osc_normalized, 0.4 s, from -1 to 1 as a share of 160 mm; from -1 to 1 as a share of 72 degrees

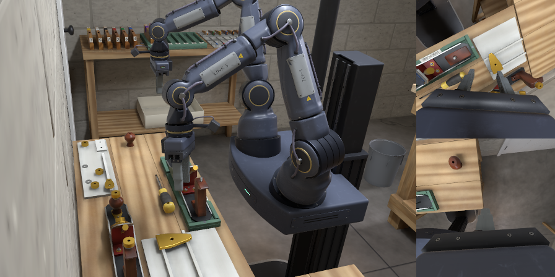R 354 -416 1031, 0 0 -100, 0 -100 0, 0. L 413 161 1012, -1 27 -96, 51 83 23, 51. Base. Camera 651 1018 1612, -29 -83 -47, -95 30 6

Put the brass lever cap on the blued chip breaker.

[0.002, 0.002, 0.000, 0.000, 0.000, 0.000, 0.99, 0.108, 0.324, -0.382, -0.161, -0.053, 0.319, 0.07, 0.000, 0.000, 0.000]
